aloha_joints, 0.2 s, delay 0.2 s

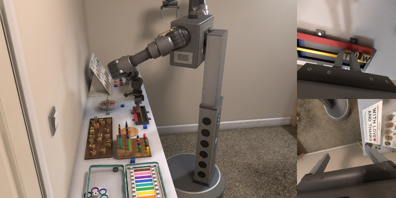R joints 168 45 -130 124 -84 53 -150, 343 -352 1389, 0 0 -100, 84 54 0, 110. L joints 62 25 -109 104 -65 -32 19, 367 175 811, 0 0 -100, 54 -84 0, 19. Torso joints 875. Base. Camera -449 1698 1706, 39 -82 -42, -90 -43 -1
[1.084, 0.442, -1.901, 1.817, -1.135, -0.557, 0.328, 0.17, 2.935, 0.783, -2.270, 2.170, -1.470, 0.919, -2.614, 1.00, 0.875, 0.000, 0.000, 0.000]

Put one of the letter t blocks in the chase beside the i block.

[1.080, 0.416, -1.895, 1.779, -1.131, -0.547, 0.316, 0.00, 2.935, 0.782, -2.270, 2.170, -1.470, 0.919, -2.614, 1.00, 0.875, 0.000, 0.000, 0.000]
